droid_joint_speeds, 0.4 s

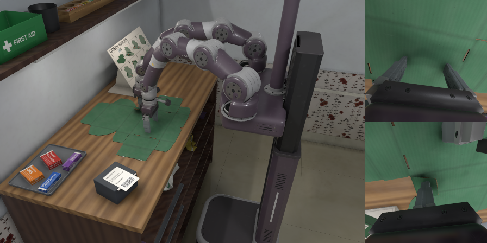R joints -11 66 14 59 -3 34 14, 588 -93 39, 12 -1 -99, 1 100 -1, 0. L joints -22 62 18 71 0 29 22, 491 14 15, 0 0 -100, 1 100 0, 93. Torso joints 807. Base. Camera -23 1165 908, 24 -78 -57, -96 -29 -1

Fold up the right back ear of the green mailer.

[0.02, 0.02, -0.05, -0.03, 0.08, 0.21, -0.09, 0.99, 0.00, 0.00, 0.00, 0.00, 0.00, 0.00, 0.00, 0.00, 0.000, 0.000, 0.000, 0.000]
